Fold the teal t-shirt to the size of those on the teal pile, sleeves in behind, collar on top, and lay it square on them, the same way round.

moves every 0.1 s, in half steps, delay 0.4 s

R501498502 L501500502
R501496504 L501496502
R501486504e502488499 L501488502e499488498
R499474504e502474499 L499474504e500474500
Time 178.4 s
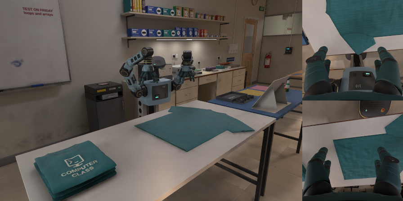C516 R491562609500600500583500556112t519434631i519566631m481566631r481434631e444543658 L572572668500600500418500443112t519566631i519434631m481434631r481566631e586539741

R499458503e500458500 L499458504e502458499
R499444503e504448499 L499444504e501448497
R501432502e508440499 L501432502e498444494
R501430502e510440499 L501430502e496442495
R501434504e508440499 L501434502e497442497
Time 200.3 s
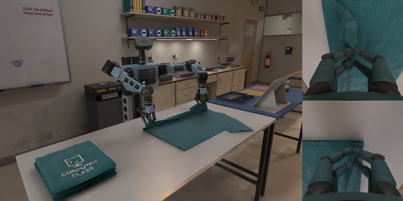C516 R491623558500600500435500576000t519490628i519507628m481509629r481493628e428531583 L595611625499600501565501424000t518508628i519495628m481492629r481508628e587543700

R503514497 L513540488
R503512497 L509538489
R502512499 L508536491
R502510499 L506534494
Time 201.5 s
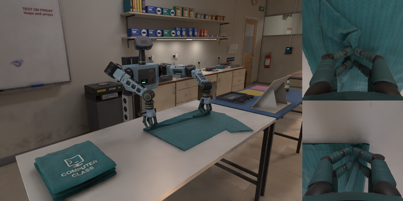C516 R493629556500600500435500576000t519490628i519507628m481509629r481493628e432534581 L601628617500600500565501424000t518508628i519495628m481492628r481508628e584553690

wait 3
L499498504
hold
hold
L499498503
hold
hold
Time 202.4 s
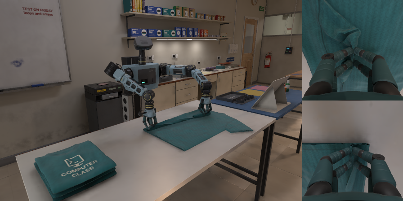C516 R493629556500600500435500576000t519490628i519507628m481509629r481493628e432534581 L601629617500600500565500424000t518508628i519495628m481492628r481508628e584553690

R501500502i500474484m500473483r500526483 Lt500485492i500523485m500526484r500474484
Rt500514493i500478487m500476486r500523486 L499500503t500486493i500522486m500525485r500475485
Rt500510496i500483492m500482491r500517491 Lt500490496i500515491m500518490r500482490
R500500500t500509497i500486494m500484493r500515493 L501502502t500501501i500500499m500503499r500497499
Rt500505498i500491496m500489495r500509495 L500502500502500499500t500508503i500490503m500492502r500508502
R500500500t500497501i500504500m500501500r500497500 L502502499t500512503i500486503m500488503r500512503
R500500500t500492502i500512502m500509502r500489502 Li500486503m500487503r500513503
R501500497498500501500t500490502i500514503m500512502r500487503 L502500499t500507501m500491501r500509501
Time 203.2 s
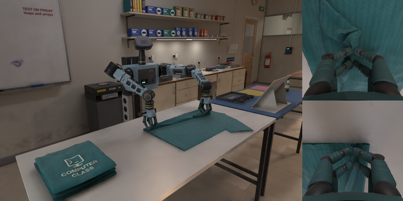C516 R493630556500600500435500576001t518490629i519506628m481509629r481493628e432534581 L601629618500600500565500424000t518508628i519494628m481492629r481508629e584553690

R503500497497500499500t500490501i500514502m500512502r500487502 L503500497497500499500
R503500497m500508501r500492501 L505500496t500504500i500496500m500496500r500504500
R505500496497500499500t500496500m500505500r500495500 L506502494495500497500
R505500494497500499500t500496500i500505500m500505500r500495500 L506502494t500504500i500495500m500496500r500504500
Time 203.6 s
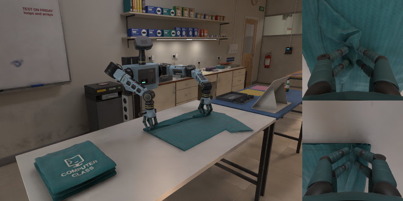C516 R493630555500600500435500576011t518485630i519512629m481513630r481487629e432535581 L601629617500600501565500424022t518519631i519482631m481481631r481519631e583554689

R506500494497500497500i500503500 L506500494497500497500
R506500494497500497500 L506500494
R508500493497500497500r500499500 L508498491497500497500
R508500491497500497500 L510498491494500495500
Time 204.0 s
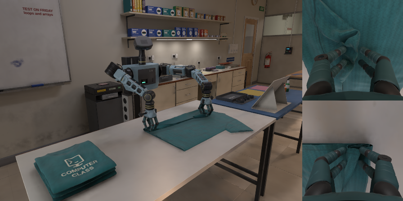C516 R494630555501600499435501576030t518477631i519523631m481523631r481477631e433535581 L602629616501600499565499424030t518524631i519477631m481477631r481523631e583554689

R509500489497500497500 L511498488492500494500
R511498488495500497500 L513498488492500494500
R513498488 L514498485494500494500
R514498485495500497500 L515500483494500494500
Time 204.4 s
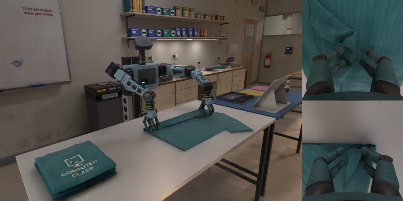C516 R495630553502600497435503576035t518474631i519526631m481526631r481474631e433535581 L604629615502600498565497424036t518526631i519474631m481474631r481526631e582555688

R516498484 L517500480494500494500
R515498483497500497500 L519500479492500494500
R515498483497500497500 L519498479492500494500
R515498483497500497500 L519498481492500494500
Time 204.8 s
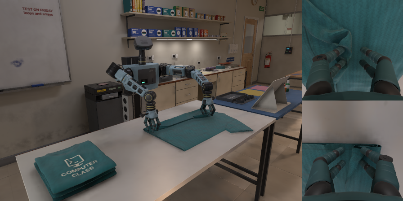C516 R497630551503600495435506576035t518474631i519526631m481526631r481474631e435535581 L606629612505600494565492424036t518526631i519474631m481474631r481526631e582555687

R517498482497500497500 L517498482494500494500
R517498482495500497500e526500502 L517498482494500494500
R517498482495500497500e528498504 L515498483494500494500
R515498483495500497500e528496504 L514498483492500494500
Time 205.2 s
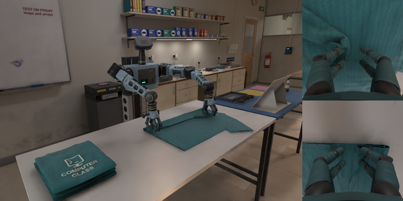C516 R499630548505600494435508576035t518474631i519526631m481526631r481474631e437536581 L609630608508599490564487425036t518526631i519474631m481474631r481526631e581556685

R515498483497500497500e527498504 L512498486492500494500
R514498485497500497500e527498504 L512498490492500494500
R513498488497500497500e522500503 L508500493494500494500
R511498488495500497500e518498505 L505498496494500494500
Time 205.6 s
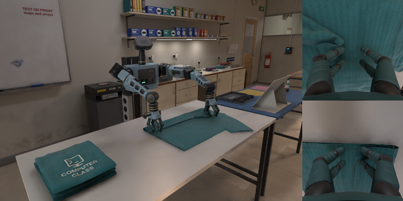C516 R502630545506600492435510576035t518474631i519526631m481526631r481474631e440536581 L611629605511599488564484425036t518526631i519474631m481474631r481526631e579557682

R509494489497500497500 L502496499
R507488489497500497500 L500490500494500495500
R508482491 L499482503
R510474491497500499500 L497474503495500497500
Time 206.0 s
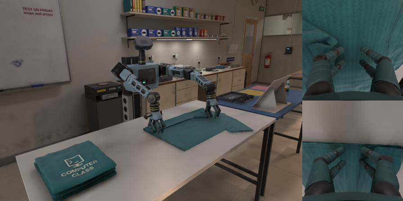C516 R504630542508599491435512575035t518474631i519526631m481526631r481474631e444536582 L613629603514598484563479426036t518526631i519474631m481474631r481526631e578558682

R512466490497500499500 L496464501
R512456490 L496458501497500497500
R510448491497500499500 L496450501497500497500
R508444493 L496446501497500497500
